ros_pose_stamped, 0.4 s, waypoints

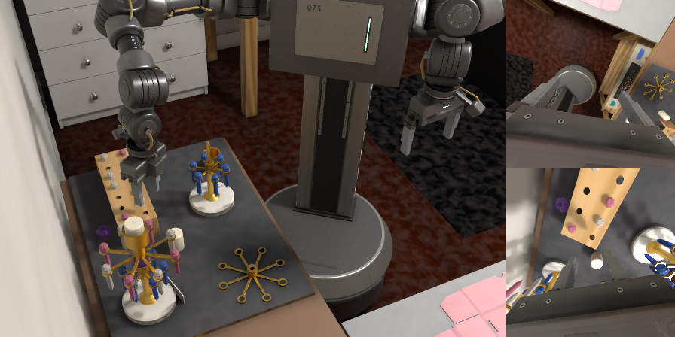R 590 -362 162, 6 -3 -100, -97 25 -6, 50. L 420 249 312, 0 0 -100, 67 -74 0, 110. Base. Camera 1465 125 1116, -72 -19 -67, -25 97 0
right_pose: {position: {x: 0.5902, y: -0.3623, z: 0.1617}, orientation: {x: -0.611, y: 0.791, z: -0.031, w: 0.012}}
right_gripper: {position: 0.0499}
left_pose: {position: {x: 0.4195, y: 0.2489, z: 0.3119}, orientation: {x: 0.933, y: 0.361, z: -0.001, w: 0.000}}
left_gripper: {position: 0.1100}
base: {forward: 0.0000, left: 0.0000, turn_left: 0.000}

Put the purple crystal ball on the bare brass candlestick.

right_pose: {position: {x: 0.6100, y: -0.4121, z: 0.1564}, orientation: {x: -0.412, y: 0.910, z: -0.036, w: 0.026}}
left_pose: {position: {x: 0.4196, y: 0.2488, z: 0.3119}, orientation: {x: 0.933, y: 0.361, z: -0.001, w: 0.000}}
base: {forward: 0.0003, left: 0.0000, turn_left: 0.000}
